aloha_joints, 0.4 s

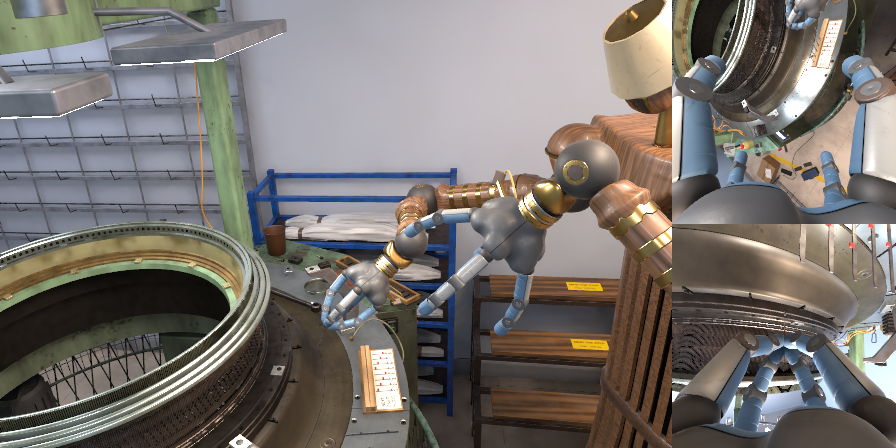R joints 48 77 -87 123 32 -78 19, 781 -126 202, 78 10 -62, 31 80 51, 5, tips 0 -12 179, 11 0 179, 0 13 179, -11 0 179. L joints 68 92 -45 119 -75 88 -78, 602 256 510, 48 -43 -76, -70 -71 -5, 195, tips 0 110 179, 110 0 179, 0 -110 179, -110 0 179. Torso joints 542. Camera 906 1032 996, -12 -90 -41, -98 17 -7
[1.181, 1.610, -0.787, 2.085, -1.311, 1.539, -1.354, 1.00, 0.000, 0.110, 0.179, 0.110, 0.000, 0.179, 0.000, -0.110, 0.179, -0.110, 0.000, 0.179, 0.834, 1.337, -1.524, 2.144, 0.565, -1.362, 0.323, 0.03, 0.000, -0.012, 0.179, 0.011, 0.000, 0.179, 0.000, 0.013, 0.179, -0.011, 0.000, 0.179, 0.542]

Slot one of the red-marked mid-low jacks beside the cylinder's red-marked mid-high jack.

[1.180, 1.612, -0.785, 2.083, -1.308, 1.540, -1.354, 1.00, 0.000, 0.110, 0.179, 0.110, 0.000, 0.179, 0.000, -0.110, 0.179, -0.110, 0.000, 0.179, 0.691, 1.299, -1.508, 2.083, 0.429, -1.602, 0.558, 0.00, 0.000, -0.008, 0.178, 0.006, 0.001, 0.177, -0.001, 0.008, 0.176, -0.006, 0.000, 0.176, 0.541]
